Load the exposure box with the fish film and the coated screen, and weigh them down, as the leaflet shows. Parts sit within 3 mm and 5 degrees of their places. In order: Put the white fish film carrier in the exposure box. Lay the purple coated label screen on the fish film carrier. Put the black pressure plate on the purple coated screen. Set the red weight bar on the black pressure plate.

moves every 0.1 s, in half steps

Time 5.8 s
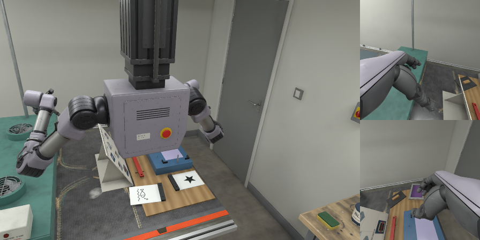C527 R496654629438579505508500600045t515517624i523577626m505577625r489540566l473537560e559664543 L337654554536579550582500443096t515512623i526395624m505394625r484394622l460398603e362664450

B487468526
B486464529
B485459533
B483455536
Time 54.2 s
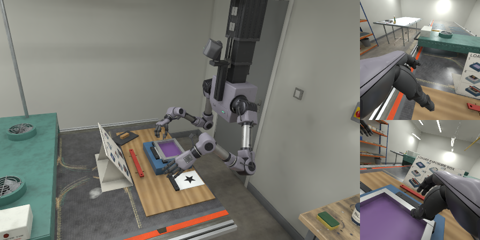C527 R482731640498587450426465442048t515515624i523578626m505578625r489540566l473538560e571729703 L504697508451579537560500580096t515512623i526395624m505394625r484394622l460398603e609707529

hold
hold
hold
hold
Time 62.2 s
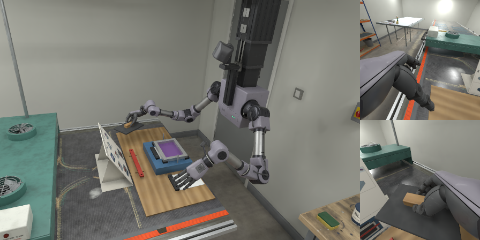C527 R418728672466579449417500556024t515526624i522565626m505565625r489540558l473537555e535712694 L520697488451579537560500580096t515512623i526395624m505394625r484394622l460398603e624707510

B489543500
B492531500
B496515500
hold
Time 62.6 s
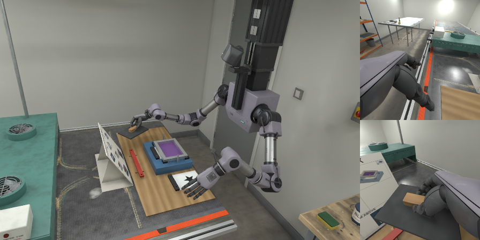C527 R428728660466579448417501556024t515526624i522565626m505565625r489540558l473537555e544712682 L529697476451579537560500580096t515512623i526395624m505394625r484394622l460398603e633707498

hold
hold
hold
hold
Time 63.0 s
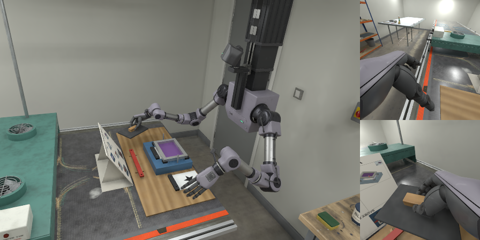C527 R427728661466579449417500556024t515526624i522565626m505565625r489540558l473537555e543712683 L529697477451579537560500580096t515512623i526395624m505394625r484394622l460398603e632707499

hold
R500496500
R510490498500494500500
R522482493500488500500
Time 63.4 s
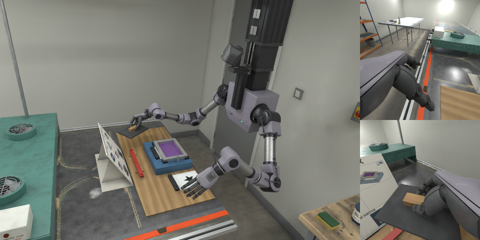C527 R428727660467579448416500554024t515526624i522565626m505565625r489540558l473537555e544712684 L529697477451579537560500580096t515512623i526395624m505394625r484394622l460398603e633707499

R543482486500480500500
R565486475500472500500
R583494469500466500500
R591498466500464500500
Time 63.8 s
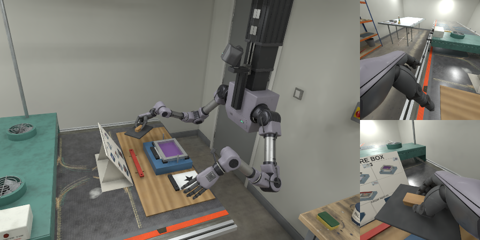C527 R441724655477579443407500537024t515526624i522565626m505565625r489540558l473537555e552713694 L529697477451579537560499580096t515512623i526395624m505394625r484394622l460398603e633707498

R593498466498464500500
R593498464498464498500
R591498464500466498500
R591498464500468500500
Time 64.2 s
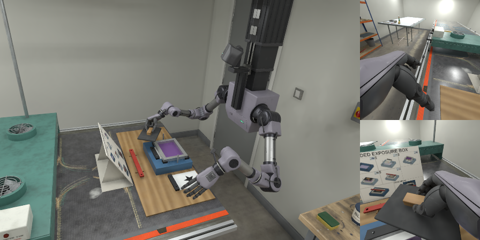C527 R460724648490579439401500515024t515526624i522565626m505565625r489540558l473537555e563710708 L529697477451579538560499580096t515512623i526395624m505394625r484394622l460398603e633707498

R593500464498468500500
R593500464498468498500
R593500464500468498500
R591506464500468500500
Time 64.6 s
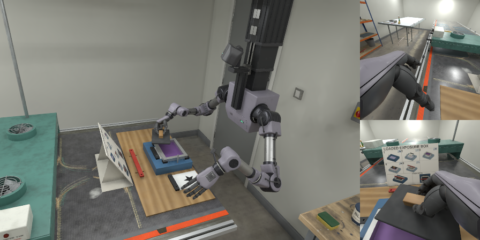C527 R483725639507579439401500489024t515526624i522565626m505565625r489540558l473537555e571704718 L529697477451579537560499580096t515512623i526395624m505394625r484394622l460398603e633707498

R579528469498468500500
R565548473498468498500
R541558482498474498500
R520558491500480500500
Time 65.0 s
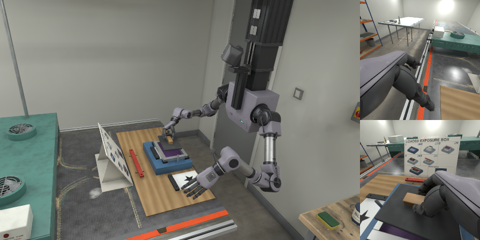C527 R498734633520578441405500468024t515526624i522565626m505565625r489540558l473537555e578707718 L529697477451579537560500580096t515512623i526395624m505394625r484394622l460398603e633707499

R506546496500486500500
R500528498
R498512500500498500500
hold
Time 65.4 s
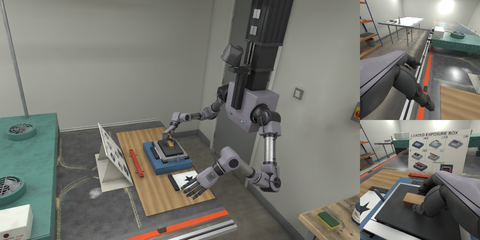C527 R499741633524578442408500462024t515526624i522565626m505565625r489540558l473537555e580710713 L529697477451579537560500580096t515512623i526395624m505394625r484394622l460398603e633707499

hold
hold
hold
R498498502
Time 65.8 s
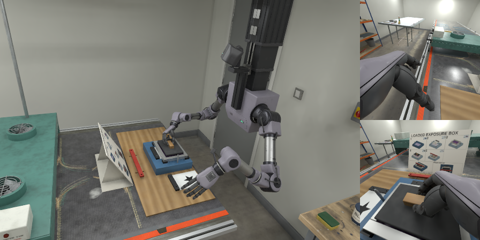C527 R499741633524578443408500461024t515526624i522565626m505565625r489540558l473537555e580710713 L529697477451579537560500580096t515512623i526395624m505394625r484394622l460398603e633707499

hold
hold
hold
hold
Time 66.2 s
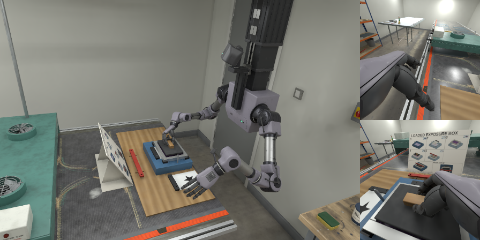C527 R499741633524578443408500462024t515526624i522565626m505565625r489540558l473537555e579710714 L529697477451579537560500580096t515512623i526395624m505394625r484394622l460398603e633707499

R500502500
R500504500502498500500
R502506498
R500508500
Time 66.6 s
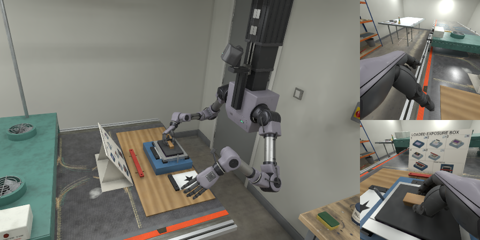C527 R499742633524579443408500461024t515526624i522565626m505565625r489540558l473537555e580711713 L529697477451579537560500580096t515512623i526395624m505394625r484394622l460398603e633707499

R500510500
R500510500
R500510500
R498510500
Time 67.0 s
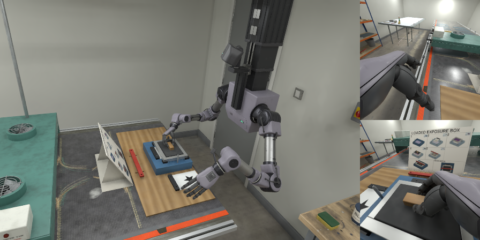C527 R499744633524579443408500461024t515526624i522565626m505565625r489540558l473537555e581712711 L529697477451579537560500580096t515512623i526395624m505394625r484394622l460398603e633707499

R498510500
R500510500
R500510502
R500510502
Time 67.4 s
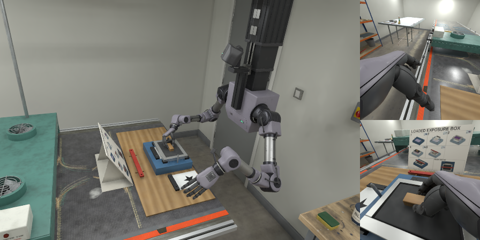C527 R499747633524579443408500461024t515526624i522565626m505565625r489540558l473537555e581714710 L529697477451579537560500580096t515512623i526395624m505394625r484394622l460398603e633707499

R500508500
hold
hold
R500504500t502521493i499488496m500490496
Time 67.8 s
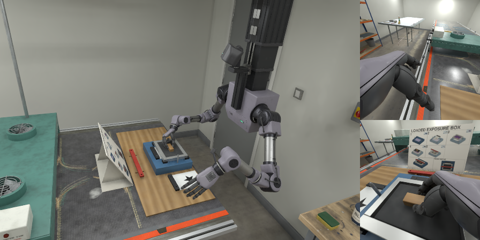C527 R499748633524579443408500461024t515526624i522565626m505565625r489540558l473537555e582714709 L529697477451579537560500580096t515512623i526395624m505394625r484394622l460398603e633707499

Rt500505499i500497499m500497499
Rt500499500i500501500m500501500
hold
Ri500501500m500502500
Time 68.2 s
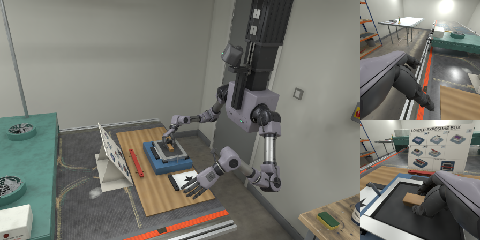C527 R499748633524579443408500461028t515523625i522566626m505566625r489540558l473537555e582714709 L529697477451579537560500580096t515512623i526395624m505394625r484394622l460398603e633707499

Rt500500499i500501500
Rt500497500i500504500m500505501
Rt500494500i501508500m500509501r500500503l500500502
Rt500492500i501510500m500515501r500500505l500501503
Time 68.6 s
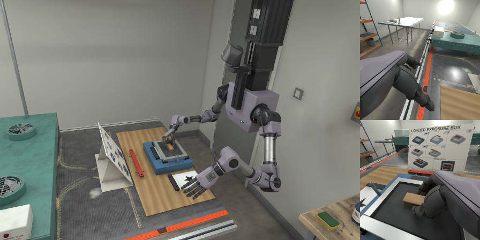C527 R499748633524579443408500461033t515521624i523570626m505568624r489540559l473537555e582714709 L529697477451579537560500580096t515512623i526395624m505394625r484394622l460398603e633707499

Rt500495500m500516501r500500506l500501504
R500502500500500498500m500514501
Rm500510501r500500503
R500498500r500500502l500500501
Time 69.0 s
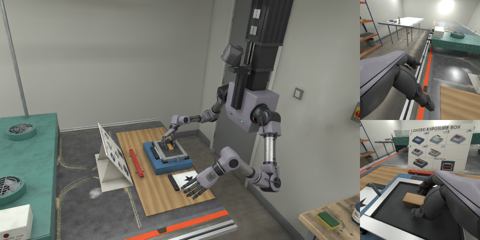C527 R499748633524579443408500461048t515516624i523577626m505581625r489540564l473538559e582714709 L529697477451579537560500580096t515512623i526395624m505394625r484394622l460398603e633707499

R498484498
R490470494502500500500m500499500
R465460485502500502500m500493500
R441464474m500492500
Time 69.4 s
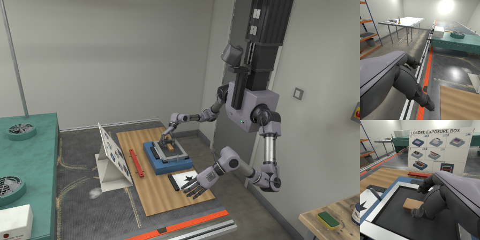C527 R495742631524579444408500461050t515516624i523577626m505583625r489540566l473537559e577714708 L529697477451579537560499580096t515512623i526395624m505394625r484394622l460398603e633707499

R423488467
R412508462502500500500
R410516458504500502500
R408518458508500504500
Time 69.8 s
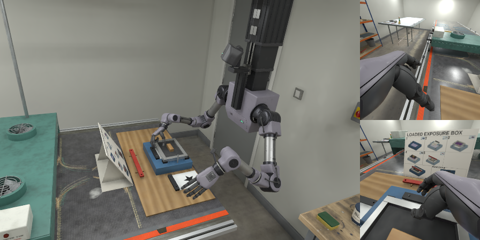C527 R480742625524580445408501461047t515516624i523577626m505578625r489540566l473537559e563720688 L529697477451579537560500580096t515512623i526395624m505394625r484394622l460398603e633707499

R408518460512502506500
R408516458514502507500
R410516458518502509500
R412520458520500509500
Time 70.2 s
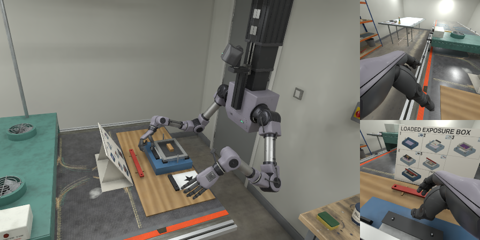C527 R457746615521586453408501461047t515516624i523577626m505578625r489540566l473537559e547718666 L529697477451579537560500580096t515512623i526395624m505394625r484394622l460398603e633707499

R418528459522500511500
R433538469522502511500
R455550480516502509500
R474550489512502506500
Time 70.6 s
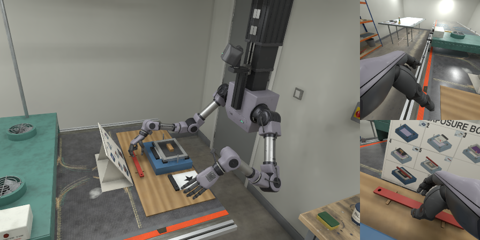C527 R443752608516592464408501460047t515516624i523577626m505578625r489540566l473537559e536710650 L529697477451579537560500580096t515512623i526395624m505394625r484394622l460398603e633707499

R490542496508502504500
R496526500
hold
R500504502
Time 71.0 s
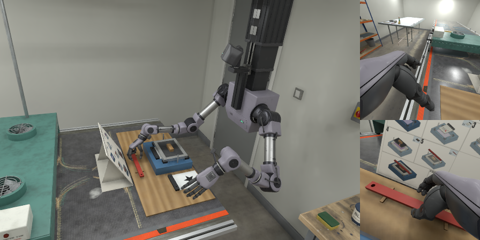C527 R441760607514594468408501461047t515516624i523577626m505578625r489540566l473537559e535708648 L529697477451579537560500580096t515512623i526395624m505394625r484394622l460398603e633707499

hold
hold
R500516500500500502500t500502500i500497500m500497500
R500532500t500504500i499494500m500495500
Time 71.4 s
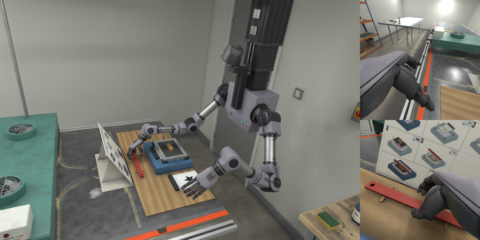C527 R441762608514594468408500461046t515516624i523577626m505577625r489540566l473537559e535708647 L529697477451579537560500580096t515512623i526395624m505394625r484394622l460398603e633707499

R502534500502500502500t500504500m500495500
R500526500t500504500i499494500m500495500
R500516500t500504500i499494500m500495500
Rt500504500i499494500m500495500
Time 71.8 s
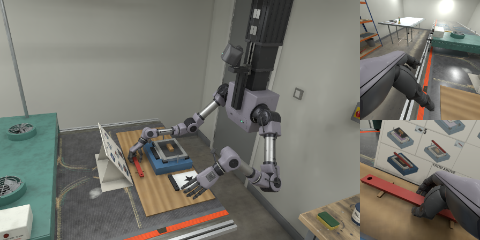C527 R441767607513594469408500461034t515521624i522569626m505571626r489540566l473537559e535708647 L529697477451579537560500580096t515512623i526395624m505394625r484394622l460398603e633707499

Rt500504500i499494500m500495500
Rt500504500i500498500m500495500
Rt500504500i500499499m500494500
Rt500505500m500500499
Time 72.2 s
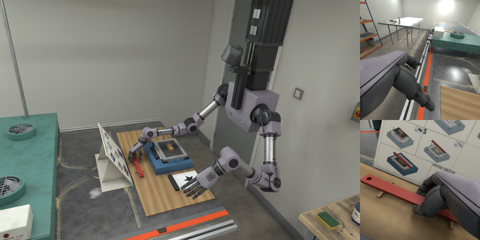C527 R440767607513594469408500461026t515525624i522567626m505566626r489540566l473537559e535708647 L529697477451579537560500580096t515512623i526395624m505394625r484394622l460398603e633707499

Rt500505500
Rt501506499i500495499m500495498
Rt502516495i499489497m500487496r500500497l500500498
Rt503526490i499483495m500482494
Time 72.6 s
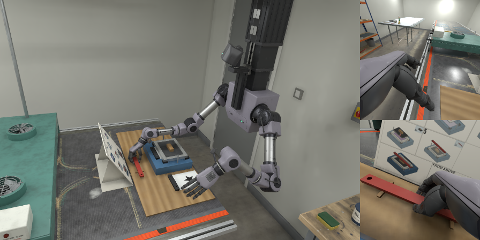C527 R441767607513594469408500461024t515528624i522566625m505566626r489540566l473537559e535708647 L529697477451579537560500580096t515512623i526395624m505394625r484394622l460398603e633707499

Rt503529489i499483495m500482493r500500497l500500497
Rt503529489i499483495r500500497
Rr500500497l500500498
Rl500500498
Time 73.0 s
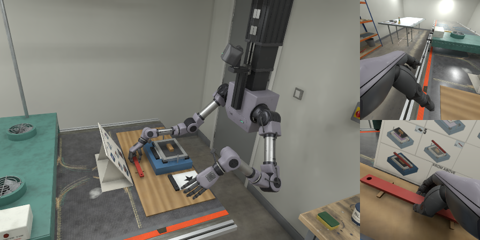C527 R441767607513594469408500461022t515528624i522565625m505565626r489540562l473537556e535708647 L529697477451579537560500580096t515512623i526395624m505394625r484394622l460398603e633707499

Rr500500497l500500498
hold
Rt504529489l500499500
hold
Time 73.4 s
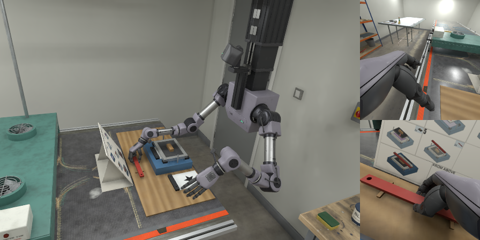C527 R441767607513594469408500461022t515528624i522565625m505565626r489540558l473537554e535708647 L529697477451579537560500580096t515512623i526395624m505394625r484394622l460398603e633707499

Rl500499500
hold
hold
hold
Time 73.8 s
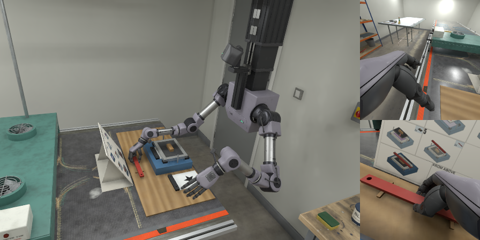C527 R441767607513594469408500461022t515528624i522565625m505565626r489540558l473536554e535708647 L529697477451579537560500580096t515512623i526395624m505394625r484394622l460398603e633707499

hold
hold
hold
hold
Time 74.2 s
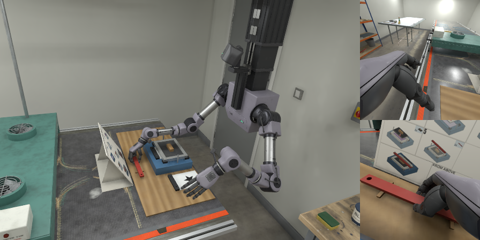C527 R441767607513594469408500461022t515528624i522565625m505565626r489540558l473536554e535708647 L529697477451579537560500580096t515512623i526395624m505394625r484394622l460398603e633707499

R500488500
R500474500
R498460500498500500500
R492452500
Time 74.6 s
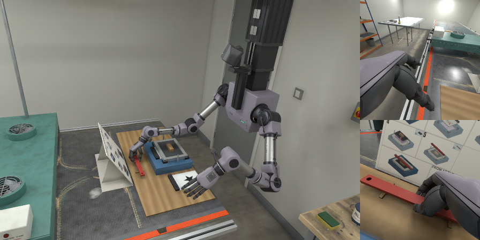C527 R441764608513594469408500461022t515528624i522565625m505565626r489540558l473536554e536709647 L529697477451579537560499580096t515512623i526395624m505394625r484394622l460398603e633707498

R494454500
R496464500
hold
hold
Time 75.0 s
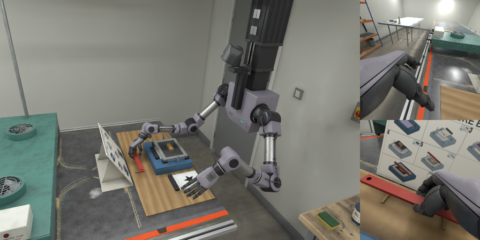C527 R441758608513594469408500461022t515528624i522565625m505565626r489540558l473536554e536709648 L529697477451579537560499580096t515512623i526395624m505394625r484394622l460398603e633707498

hold
hold
hold
R496492500
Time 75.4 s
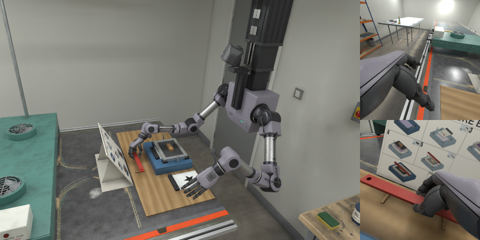C527 R441758608513594468408500461022t515528624i522565625m505565626r489540558l473536554e536709648 L529697477451579537560499580096t515512623i526395624m505394625r484394622l460398603e633707499

hold
R496494500
hold
hold
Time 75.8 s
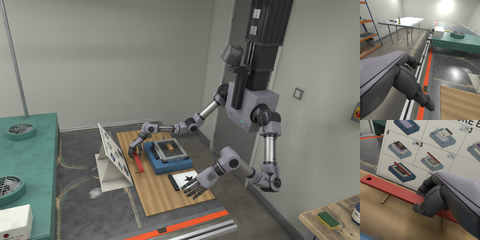C527 R441758608513594468408500461022t515528624i522565625m505565626r489540558l473536554e535708648 L529697477451579537560499580096t515512623i526395624m505394625r484394622l460398603e633707499

R502478502
R510460506
R533448517
R557448528
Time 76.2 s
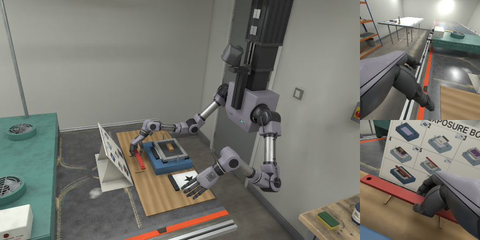C527 R444751609513594468408500461022t515528624i522565626m505565626r489540558l473536554e539712650 L529697477451579537560500580096t515512623i526395624m505394625r484394622l460398603e633707498

R580452537
R590460540
R594466542
R594468542
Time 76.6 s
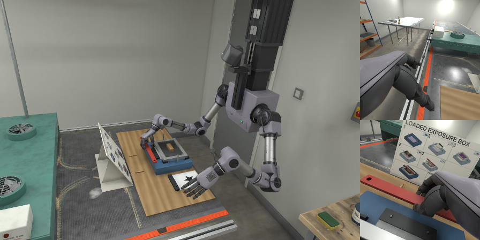C527 R463743617512594469408499461022t515528624i522565625m505565626r489540558l473536554e554722662 L529697477451579538560499580096t515512623i526395624m505394625r484394622l460398603e633707498

R592466540
R592466540
R590468540
R586472541
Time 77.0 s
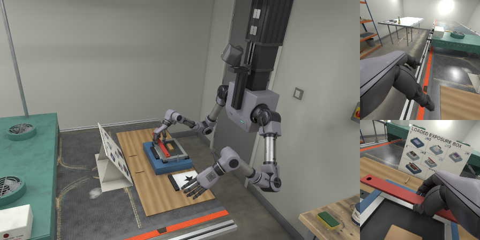C527 R484736626512594469408499461022t515528624i522565625m505565626r489540558l473536554e569725678 L529697477451579538560499580096t515512623i526395624m505394625r484394622l460398603e633707498

R575478535
R563486527502500498500
R541498518
R522506509
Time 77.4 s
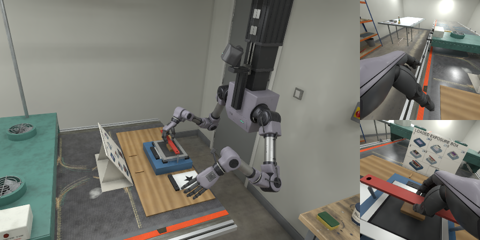C527 R498734632513594470408500462022t515528624i522565625m505565626r489540558l473536554e579723691 L529697477451579537560499580096t515512623i526395624m505394625r484394622l460398603e633707498

R506504506
R500500502
hold
hold
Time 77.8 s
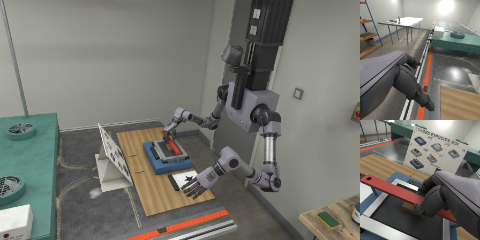C527 R499735632513594470408500461022t515528624i522565625m505565626r489540558l473536554e581723693 L529697477451579537560499580096t515512623i526395624m505394625r484394622l460398603e633707499

hold
hold
R498496500
R500500500500500502500
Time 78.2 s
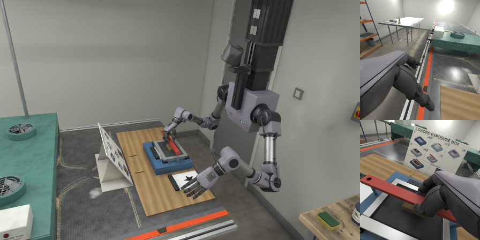C527 R499735632513594470408500461022t515528624i522565625m505565626r489540558l473536554e581723692 L529697477451579537560500580096t515512623i526395624m505394625r484394622l460398603e633707499

R500502498
R500506500
R498506500
R498506502
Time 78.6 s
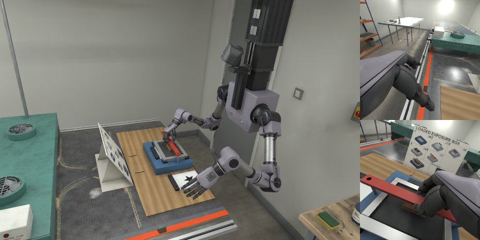C527 R499737632512594469408500461022t515528624i522565625m505565626r489540558l473536554e582724691 L529697477451579537560499580096t515512623i526395624m505394625r484394622l460398603e633707499

R498506500
R498506500
R498506500
R498506502
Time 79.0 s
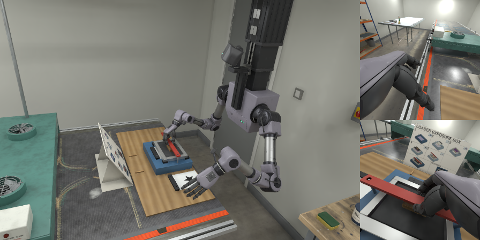C527 R499740632512594470408500461022t515528624i522565625m505565626r489540558l473536554e584724690 L529697477451579537560500580096t515512623i526395624m505394625r484394622l460398603e633707499

R500506502
R500506500
R498506500
R498506500
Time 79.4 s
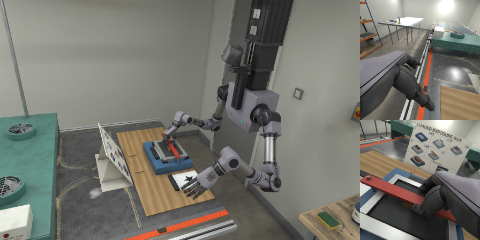C527 R499742632512594470408500461022t515528624i522565625m505565626r489540558l473536554e585725690 L529697477451579537560500580096t515512623i526395624m505394625r484394622l460398603e633707499

R498506500
R498504500
hold
hold
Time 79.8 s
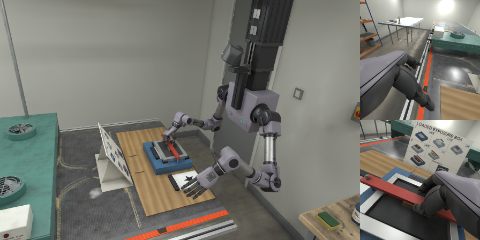C527 R499744632512594469408499461022t515528624i522565625m505565626r489540558l473536554e585725689 L529697477451579537560500580096t515512623i526395624m505394625r484394622l460398603e633707499

R500504500t503526491i499486496m500486494
Rt501511498i499494499m500494498
Rt500499500i500501500m500501500
hold
